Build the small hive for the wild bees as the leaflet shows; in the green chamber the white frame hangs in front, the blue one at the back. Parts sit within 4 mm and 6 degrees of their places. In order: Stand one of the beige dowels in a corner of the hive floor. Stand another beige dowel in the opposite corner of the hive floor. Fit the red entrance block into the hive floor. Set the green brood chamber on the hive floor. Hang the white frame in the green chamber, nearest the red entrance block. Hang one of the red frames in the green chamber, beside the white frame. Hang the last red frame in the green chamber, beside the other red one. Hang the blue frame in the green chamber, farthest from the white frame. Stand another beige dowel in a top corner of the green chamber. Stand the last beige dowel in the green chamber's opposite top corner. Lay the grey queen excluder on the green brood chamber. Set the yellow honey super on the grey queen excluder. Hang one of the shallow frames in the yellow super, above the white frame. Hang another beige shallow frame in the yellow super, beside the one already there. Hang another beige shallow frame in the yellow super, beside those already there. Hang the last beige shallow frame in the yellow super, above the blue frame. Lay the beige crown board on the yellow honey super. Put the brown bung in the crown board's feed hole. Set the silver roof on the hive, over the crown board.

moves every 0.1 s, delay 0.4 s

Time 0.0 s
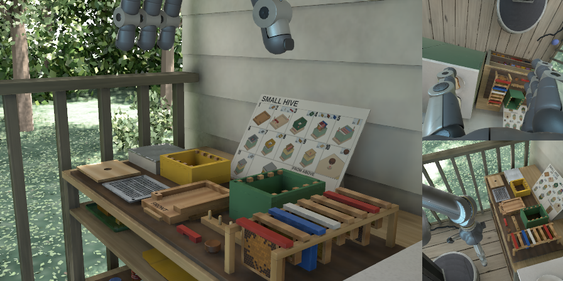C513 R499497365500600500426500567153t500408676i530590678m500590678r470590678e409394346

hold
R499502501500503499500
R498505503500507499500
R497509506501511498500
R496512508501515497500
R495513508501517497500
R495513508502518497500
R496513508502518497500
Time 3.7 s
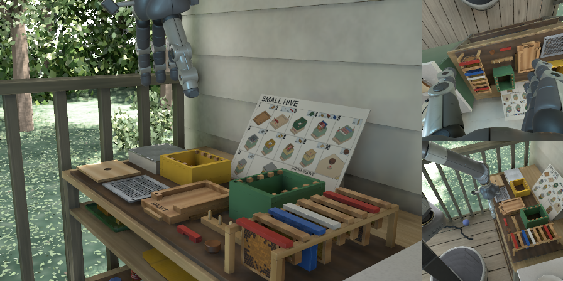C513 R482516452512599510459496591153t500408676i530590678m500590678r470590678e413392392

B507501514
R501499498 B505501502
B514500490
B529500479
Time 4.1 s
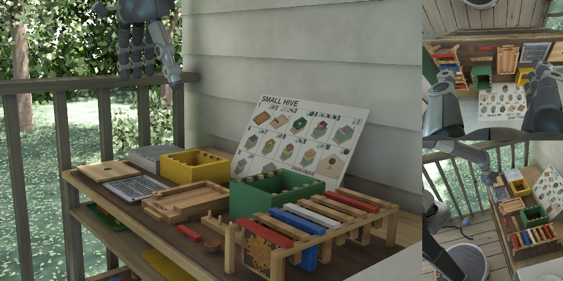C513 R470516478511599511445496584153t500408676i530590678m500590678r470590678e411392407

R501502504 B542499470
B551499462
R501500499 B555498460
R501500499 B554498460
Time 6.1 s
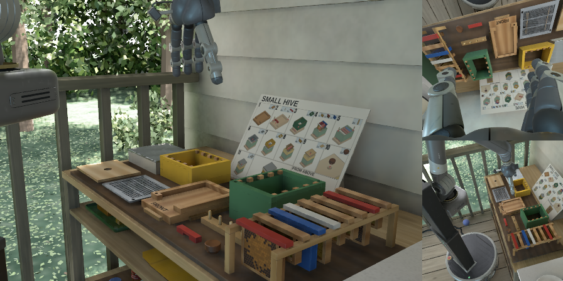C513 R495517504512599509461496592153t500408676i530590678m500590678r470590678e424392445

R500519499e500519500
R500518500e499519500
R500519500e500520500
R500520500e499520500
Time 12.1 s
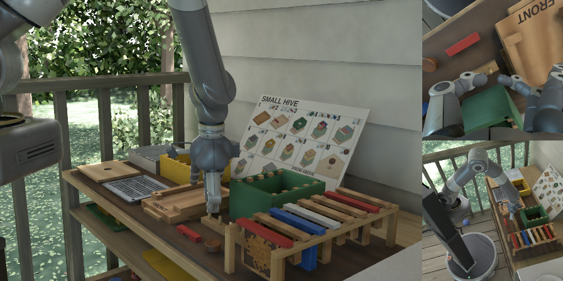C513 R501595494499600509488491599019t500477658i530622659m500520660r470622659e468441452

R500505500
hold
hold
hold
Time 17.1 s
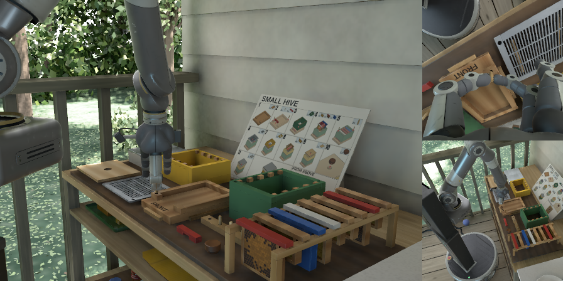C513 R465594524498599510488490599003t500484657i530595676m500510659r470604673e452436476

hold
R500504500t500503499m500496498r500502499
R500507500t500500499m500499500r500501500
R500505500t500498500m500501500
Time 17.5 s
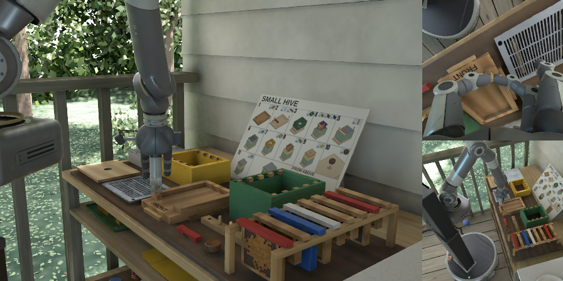C513 R465595524498599510488490599003t500484657i530595676m500510659r470604673e452436477

Rt500497500m500502500
Rt500496500m500504500
Rt500494500i500508496m500508500r500506496
Rt500496500i500517491r500508495
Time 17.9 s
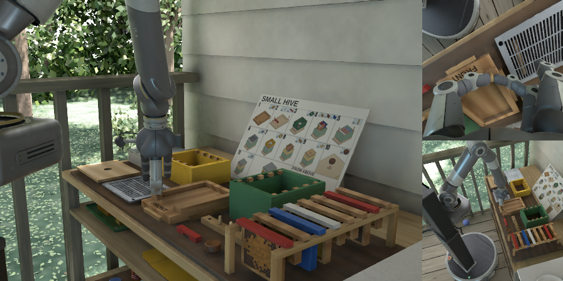C513 R465597524498599510488490599005t500484657i530595676m500511660r470605673e453438478

Ri500522486r500514490
Ri500518487r500510493
R500497500i500512491r500507495
R500492500i500508494r500506495
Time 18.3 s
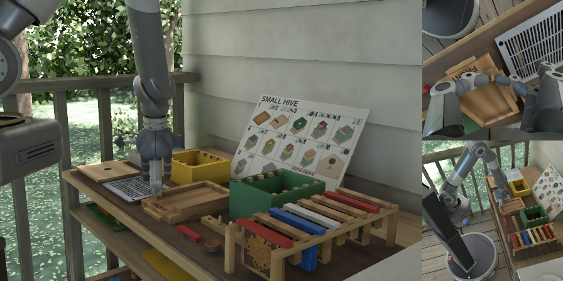C513 R465597524498599510488490599015t500479657i530599674m500517660r470605672e453438478

R500486500r500506495
R500482500
R500485500i500501499r500505496
R500490500r500503497
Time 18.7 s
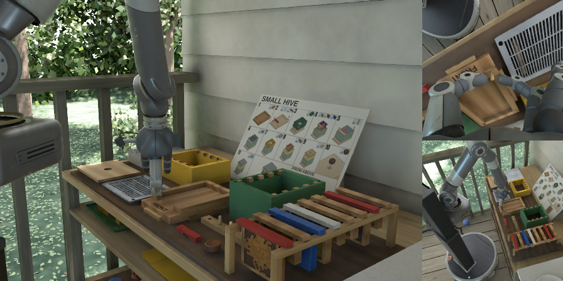C513 R464596524498599510488490599020t500477657i530622660m500520660r470617663e453437478

R500496500500500501500i500502498
R500499500r500503497
Rr500505496
hold
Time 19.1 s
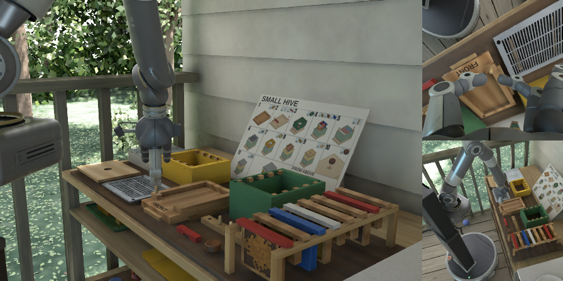C513 R464589524498599510488490599020t500477657i530623659m500520660r470622659e450433474

Ri500503497r500502498
R500500500
Rt500500501m500500501
Rt500492509i500498502m500507507r500495504
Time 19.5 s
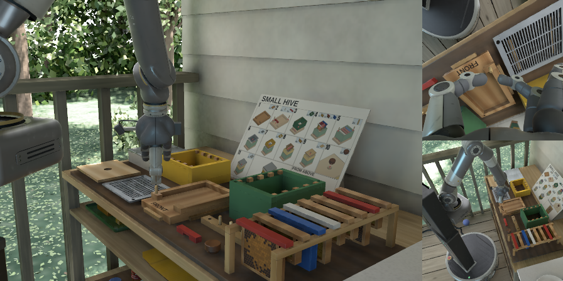C513 R464588524497599510488489599020t500477657i530623659m500520660r470624658e450433472

Rt500472520i500488509m500530519r500485512
Rt500447520i500477515m500548519r500475517
Rt500442510i500478514m500554510r500474516
Rt500457500i500481510r500480510
Rt500477495i500488505
Rm500511497
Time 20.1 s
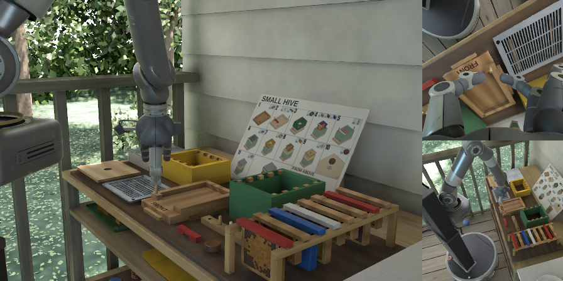C513 R464588524497599510488489599039t500468667i530619662m500531670r470619662e450433472

Rt500496498
Rt500502499i500495500m500499498r500495500
R502498498500501500500t500511499i500488500m500489499r500487500
R505496495500503500500i500488500m500489500r500488500
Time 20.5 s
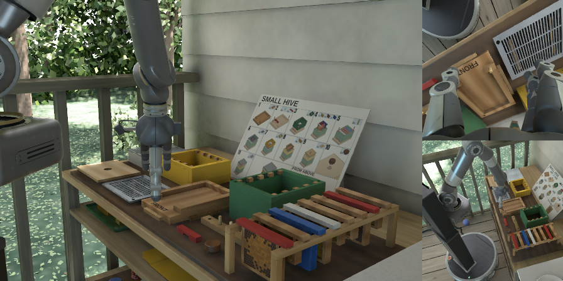C513 R464588524497599510488489599149t500411678i530593677m500583680r470592677e450433472

R510493490500506500500t500510500i500489500m500489500r500489500
R514490486499509500500t500507500i500489500m500488500r500488500
R518487482499511499500t500507500i500489500m500489500r500488500
R521485479500513499500t500506500i500489500m500489500r500488500
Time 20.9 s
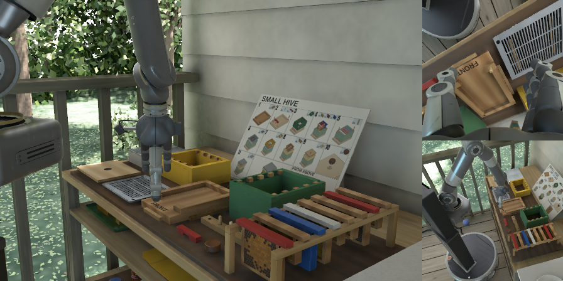C513 R465588524497599510489489599147t500413677i530584678m500583678r470584678e450433472

R522483477500514500500t500507499i500489500m500488500r500488500
R523483477500514500500t500508499i500489500m500488500r500488500
R523483478500514499500t500509499i500489500m500488500r500488500
R523483478500514499500t500509500i500488500m500488500r500488500
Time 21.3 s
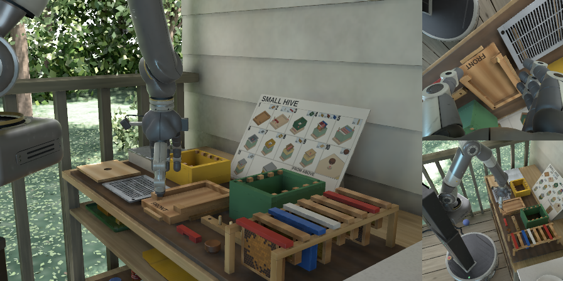C513 R471584518499600510501490599121t500424677i530569678m500568678r470569678e448430467

R523484478500514500500t500510500i500488500m500488500r500488500
R523484478500514500500t500511500i500488500m500488500r500488500
R523486477500514500500t500511500i500488500m500488500r500488500
R523488477500514499500t500511500i500488500m500488500r500488500
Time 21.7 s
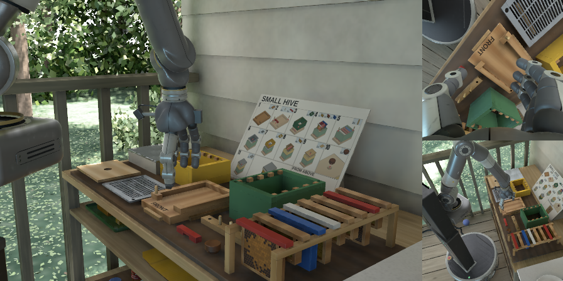C513 R481576508502599510523489597098t500433676i530556678m500554678r470554678e445425458

R523493478500514499500t500512500i500488500m500488500r500488500
R522499479500514499500t500512500i500487500m500488500r500488500e506502492
R519509481500512500500t500512500i500487500m500488500r500488500e513505494
R516517484501510500500t500512500i500494500m500494500r500495500
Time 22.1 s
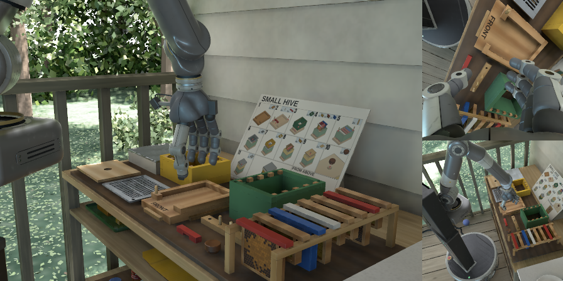C513 R492569498505599510543489589072t500444676i530541678m500540678r470540678e442423452

R512525489501507499500t500512500i500495500m500495500r500496500
R508529492500505499500t500512500i500497500m500498500r500498500
R504526496t500512500
R501520498t500502499i500497499m500498499r500498499
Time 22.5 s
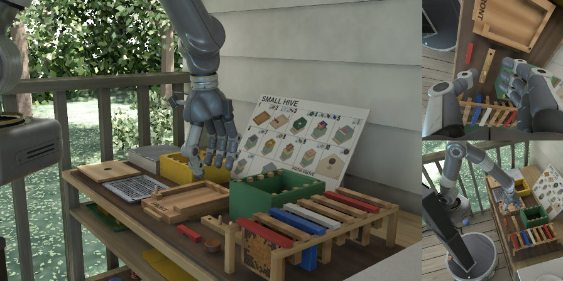C513 R502569489507599509561488578045t500457676i530526678m500525678r470525678e444423449

R500513499t500504498i500497499m500497499r500497499
R500508499t500501500i500499500m500499500r500499500
R500505500t500505500i500499500m500499500r500499500
R499503500500501500500t500508498i500497499m500498499r500497499
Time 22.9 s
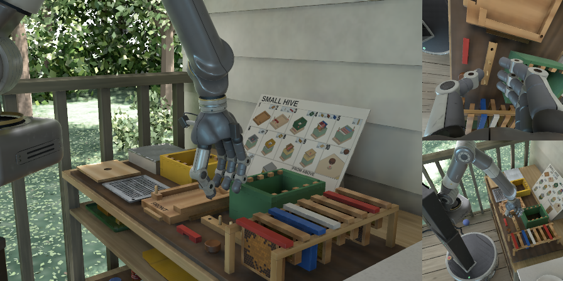C513 R506581485508599509567488573027t500471676i530521678m500521678r470521678e454429451

Rt500509498i500496499m500496499r500496499
R500500501t500499500i500502500m500501500r500501500
Rt500498502m500503501r500503501
R500500500t500497502
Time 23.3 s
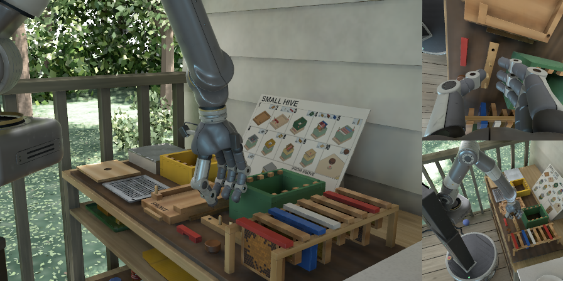C513 R506585485509599509567487573022t500474675i530519678m500519678r470520678e457431452

hold
hold
hold
R500506500
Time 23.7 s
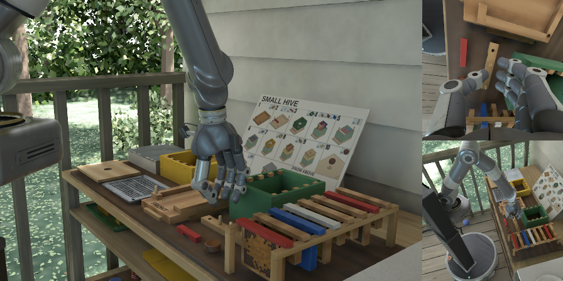C513 R506585485509599509568487573017t500478675i530519678m500518677r470519677e457432453

R500512499
R501518500
R501521500
R500519500
R500514500
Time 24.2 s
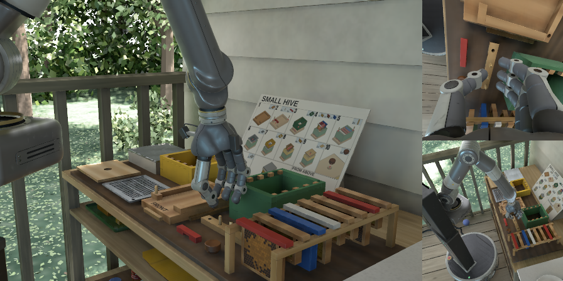C513 R506586485509599509568487573020t500477676i530520678m500520678r470520678e458432453

R499509500
R500505500
hold
hold
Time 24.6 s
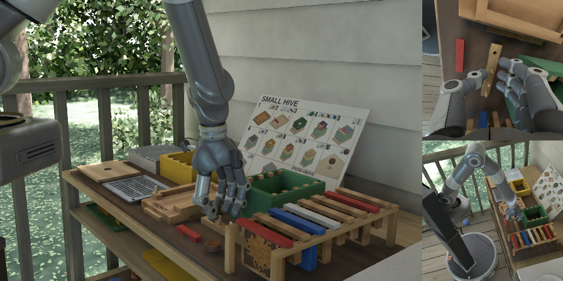C513 R506595485508599509568488573020t500477676i530520678m500520678r470520678e464437456

hold
Rt500505500i500496500m500495500r500495500
hold
Rt500505500i500496500m500495500r500495500
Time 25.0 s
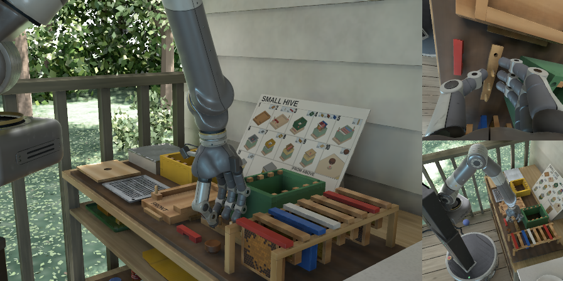C513 R506597485509599509568487573020t500477676i530520678m500520678r470520678e465439457

Rt500505500i500496500m500495500r500495500
Rt500505500i500496500m500495500r500495500
Rt500505500i500496500m500495500r500495500
Rt500500499i500496500m500499500r500495500
Rt500499500i500496500m500500499r500495500
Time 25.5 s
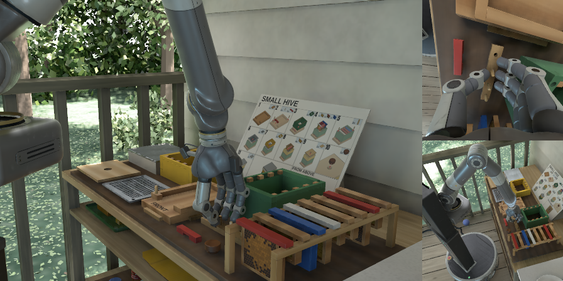C513 R506597485509599509568487573010t500482676i530516678m500515678r470515678e465439457

Ri500496500
Ri500496500
Rt500505498i500500499m500497499r500499499
Rt500509496i500498498m500494498r500497498
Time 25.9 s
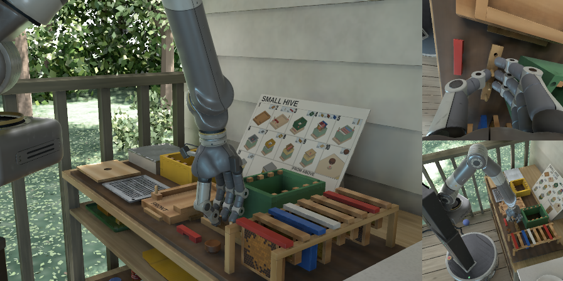C513 R506597485509599509568487573006t500484676i530512678m500513679r470509678e465439457

Rt500512495i500497498m500492498r500496498
Rt500510496
R500497500t500508497m500491497
R500492500m500488496r500498500
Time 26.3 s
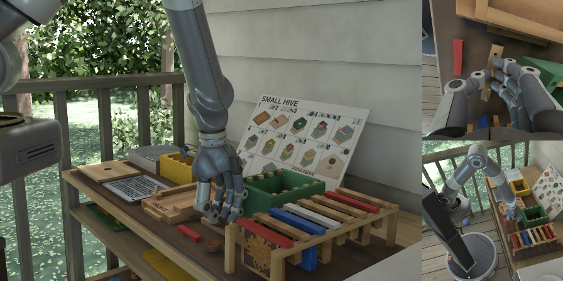C513 R506597485509599509568487573005t500485676i530508677m500513678r470506678e465439457

R500483500i500499500
R501472502
R502465506m500487495r500499499
R504465510
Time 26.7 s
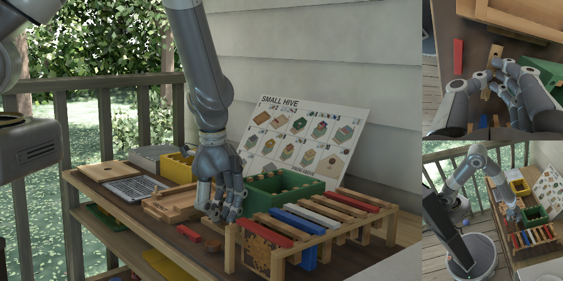C513 R506597485509599509568487573003t500489674i530506676m500515679r470503676e465439456

R505473511500500500500
R505485510
R503496507501500500500
R502505504
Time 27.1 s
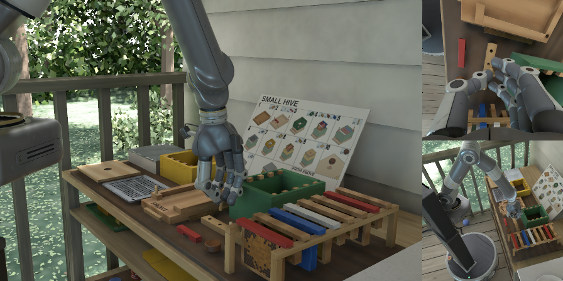C513 R507584487509599509568487573002t500489674i530505676m500514679r470501676e457432454

R501508501
hold
hold
hold
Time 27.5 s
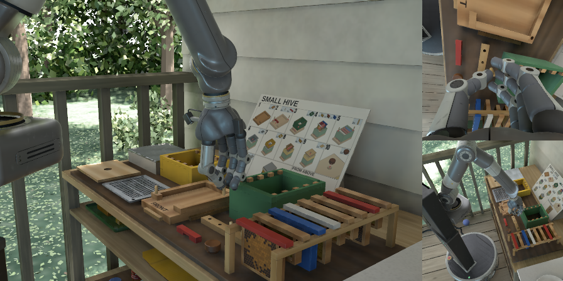C513 R508578490509599510567486572002t500489674i530505676m500514679r470501675e453429453

R500494501
R501487502
R501478505t500505498m500486494
R502473511
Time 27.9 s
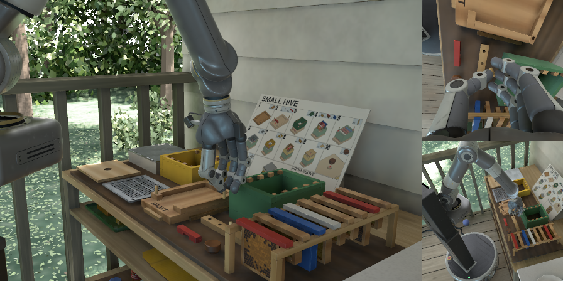C513 R508580491509599510567486572002t500489674i530505676m500514679r470501675e455430454

R504478521500500499500
R506489531
R509502540500500499500
R510513545501500499500
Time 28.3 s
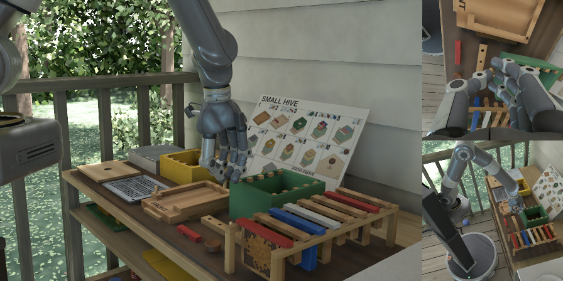C513 R509573492510599510568486572002t500488674i530505676m500514679r470501675e451428453

R510520546501500498500
R509523542
R506528531501500498500
R504530519
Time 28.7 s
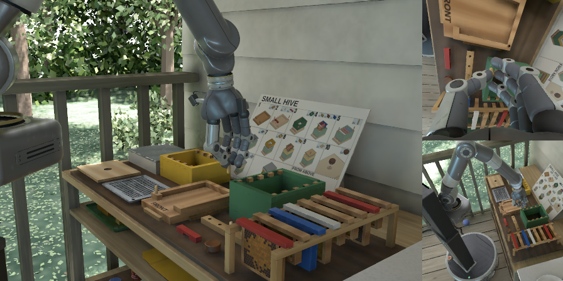C513 R512570507511599511567485572002t500488675i530505676m500513679r470501675e450428458

R502524509
R500516503
R499509501
R499505500
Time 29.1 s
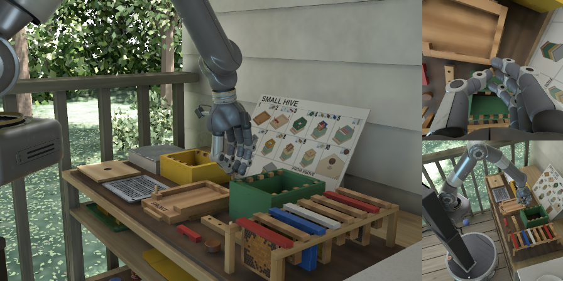C513 R515581524512599511567483572002t500488675i530505676m500513679r470501675e457437471

R500502499
hold
hold
hold
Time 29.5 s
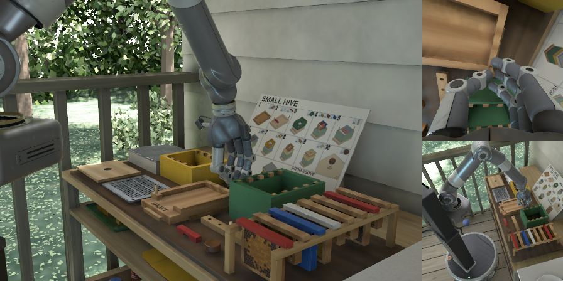C513 R515588525513598512567482572002t500488675i530505676m500513679r470501675e460442476

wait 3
R501501500
R501503500
R500504500
R500504500
R500503500
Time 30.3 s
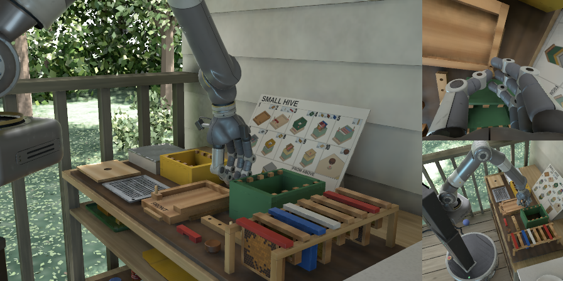C513 R515588525513598512567482572002t500488675i530505676m500513679r470501675e461442476

R500502500
hold
hold
hold
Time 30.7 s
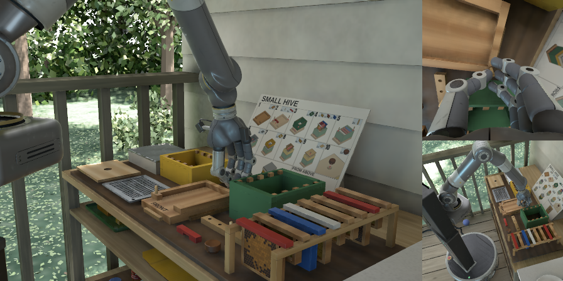C513 R515590525513598512567482572002t500488675i530505676m500513679r470501675e461443476

R500504500t500503499m500493497
R500507500t500501500m500500501
R500505500t500499500i500502500m500502500r500502500
Rt500497500i500503500m500503500r500503500
Rt500496500i500505500m500503499r500505500
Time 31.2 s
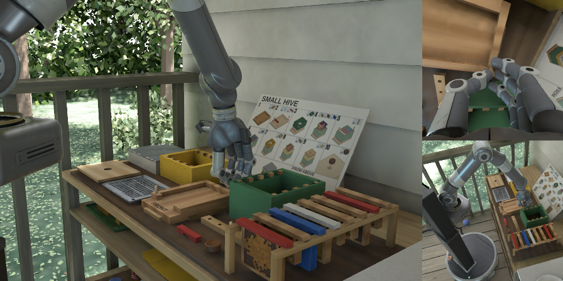C513 R515590525513598512567482572002t500488675i530505676m500513678r470501675e462443476

Rt500491500i500511501m500507499r500514501
Ri500511501m500505499r500515502
Rt500495501i500509502m500503500r500512503
Rr500507502
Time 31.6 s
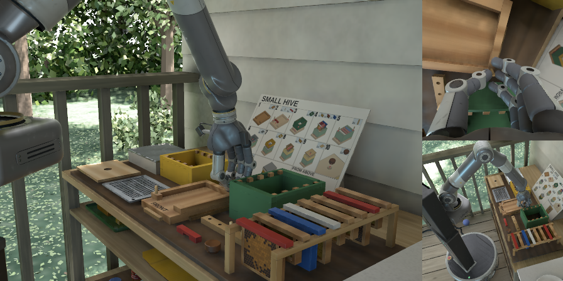C513 R515592525513598512567482572006t500486675i530506676m500516679r470502675e462445477

Rt500495501i500506501m500503500r500507501
R500495500
R499487500i500504500r500504500
R498475497
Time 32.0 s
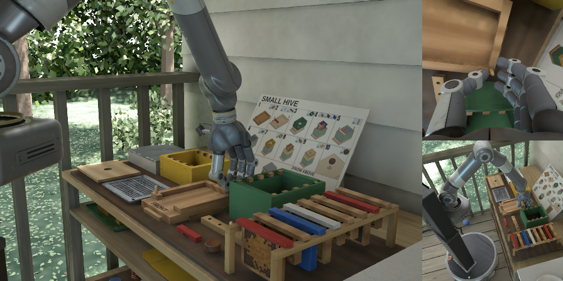C513 R515592525513598512567482572019t500479675i530517677m500521678r470517677e462445477

R496465494
R492464487500502502500e484477478
R488469478499503503500e484479477
R483482468498503503500e484482480
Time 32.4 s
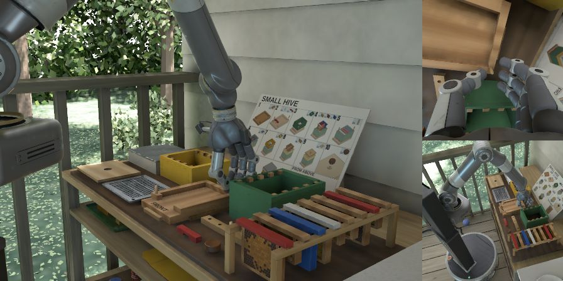C513 R515589525513598512567482572026t500475676i530523678m500523678r470523678e461443476

R478495461497504504500
R476505458497504505500
R476512456497504505500
R475515456496505505500
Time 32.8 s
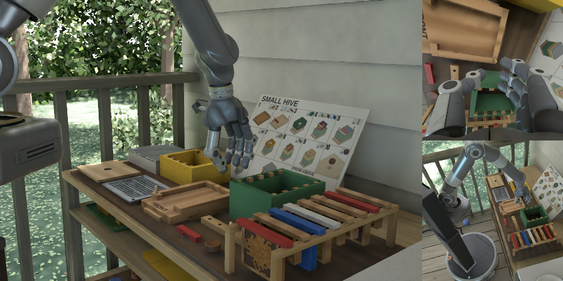C513 R512575519512599511569483570027t500474676i530524678m500524678r470524678e454433468

R475515457496505504500
R476518459496504504500
R478522462497504504500
R485527472498503503500
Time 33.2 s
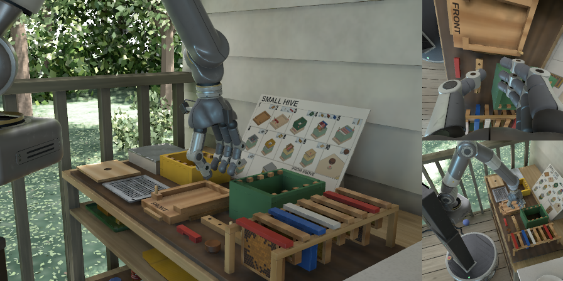C513 R502576500507600507574490567027t500474676i530524678m500524678r470524678e449428460

R490530483498502502500
R495525492
R498516497
R500508499
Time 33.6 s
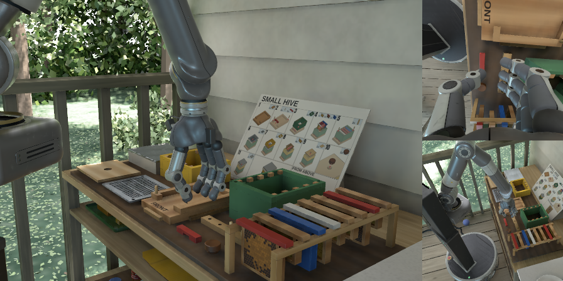C513 R492584482501600502579498562027t500474676i530524678m500524678r470524678e450428457

R500504500
hold
hold
R500500500
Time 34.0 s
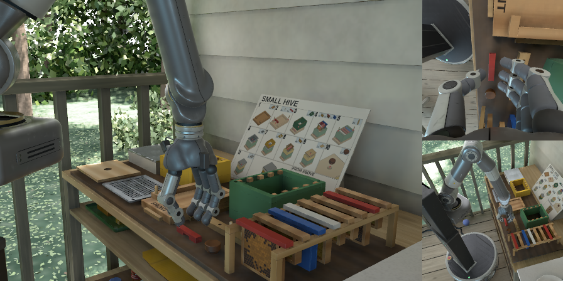C513 R489595477499600500580500560027t500474676i530524678m500524678r470524678e458433459

hold
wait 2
R500505500
R500510500
R500513500
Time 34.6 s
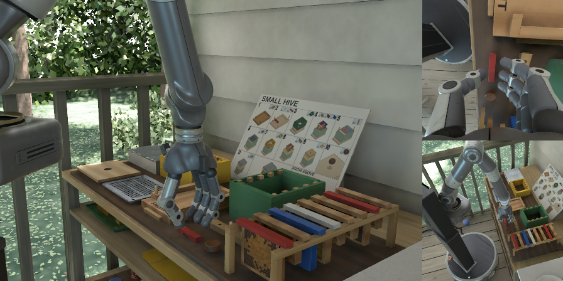C513 R489596477500600500580500560027t500474676i530524678m500524678r470524678e459434460

R500511500
R499508500
R500504500
hold
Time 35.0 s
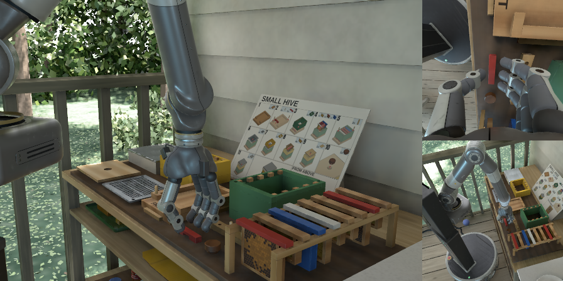C513 R489599477500600500580500561027t500474676i530524678m500524678r470524678e460436461

hold
hold
Rt500506500i500496500m500495500r500495500
hold
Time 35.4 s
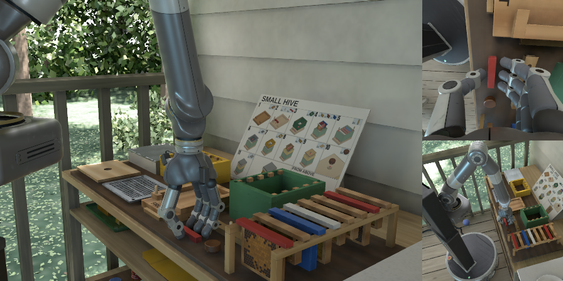C513 R489602477500600500580500560027t500474676i530524678m500524678r470524678e463438462

Ri500496500m500495500r500495500
Rt500506499i500496500m500495500r500495500
Rt500506499i500496500m500495500r500495500
Rt500506500i500496500m500495500r500495500
Rt500501500i500501500m500499500r500499500
Rt500506497i500498499m500497498r500497498
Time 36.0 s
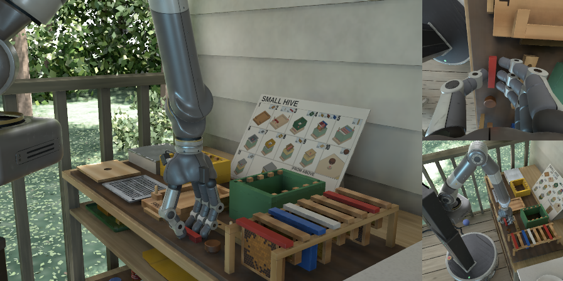C513 R489602477500600500580500560018t500478676i530520678m500519678r470519678e463438462

R500501500t500511495i500495498m500494497r500495497
Rt500515493i500492497m500492496r500493497
R500497500t500514494m500492497
R500492500r500493498
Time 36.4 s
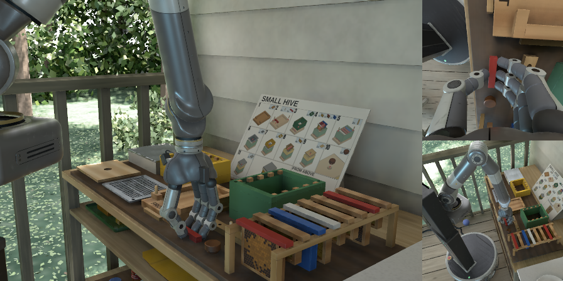C513 R489602477500600500580500560013t500481677i530518678m500517679r470516679e463438462

R499485502
R497476507
R493474516
R489479527
